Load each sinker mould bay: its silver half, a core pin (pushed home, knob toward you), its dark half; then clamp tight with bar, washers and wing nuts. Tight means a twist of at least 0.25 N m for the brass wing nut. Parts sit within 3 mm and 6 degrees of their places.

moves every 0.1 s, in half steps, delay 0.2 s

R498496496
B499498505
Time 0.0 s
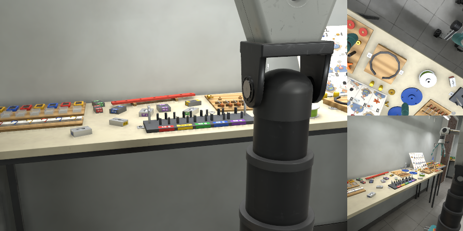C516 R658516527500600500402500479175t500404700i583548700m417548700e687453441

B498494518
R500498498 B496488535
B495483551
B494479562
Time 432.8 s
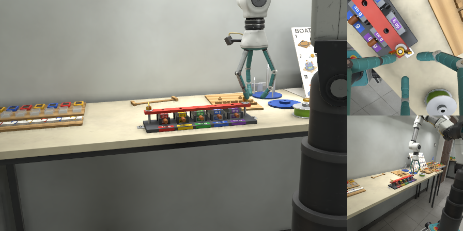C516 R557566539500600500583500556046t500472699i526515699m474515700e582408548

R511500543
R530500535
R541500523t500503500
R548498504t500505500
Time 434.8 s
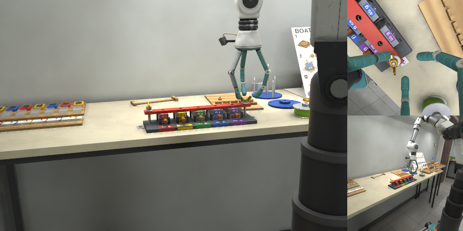C516 R556567546500600499583500556052t500464700i526515699m474515700e590411550

R548500485t500507499e519494494
R541500468t500509499e493490495
R529500454t500509498e469488495
R510498447t500506499e449490496
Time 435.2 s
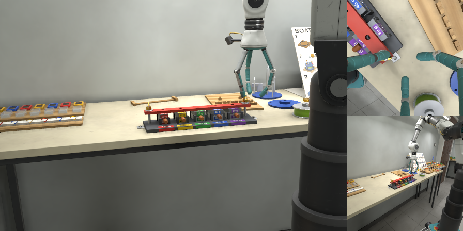C516 R562567547500600500583501556051t500465700i526515699m474515700e593410549

R493500446e453500501
R474498454e477512507
R460500469t500497501e495520512
R456500488t500494501e510524515
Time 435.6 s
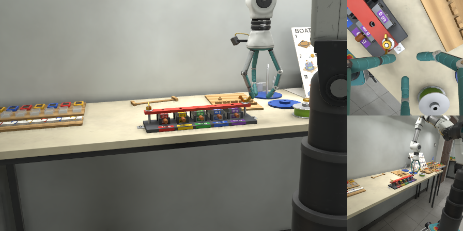C516 R564567540500600500583500556043t500476698i526515699m474515700e585408548

R454500505t500493501e516526515
R463500521t500492501e531526515
R475500535t500493501
R494498542t500494501
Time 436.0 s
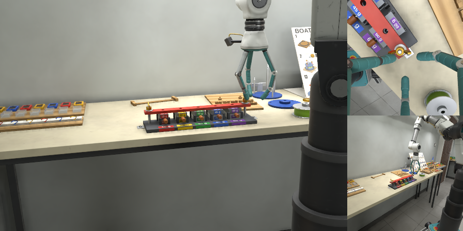C516 R557567539500600500583500556046t500473699i526515699m474515700e586411550

R511498543
R527498535
R541500523t500503500
R548500504t500505499
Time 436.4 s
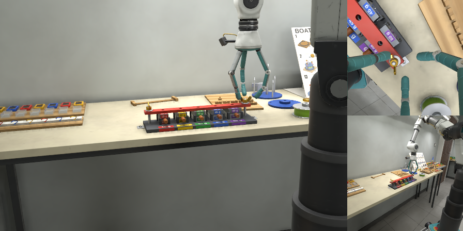C516 R556567545500600499583500556051t500464700i526515699m474515700e593413551

R548500485t500507499
R541500468t500509499
R529498454t500509499
R510498450t500506499
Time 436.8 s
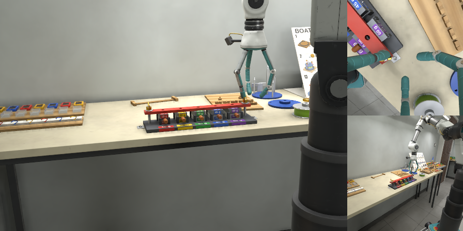C516 R562567547500600500583501556051t500465700i526515699m474515700e596412550

R495498449t500504499e448494500
R487500461e460500503
Rt500497501
Rt500494501
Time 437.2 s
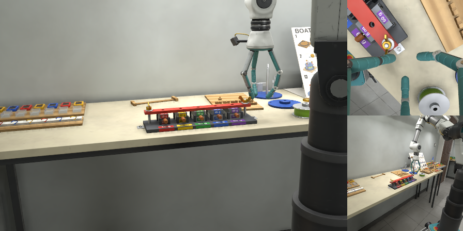C516 R564567540500600500583500556043t500476698i526515699m474515700e589409549

Rt500493502
R499500493t500492502
Rt500492502
Rt500492501
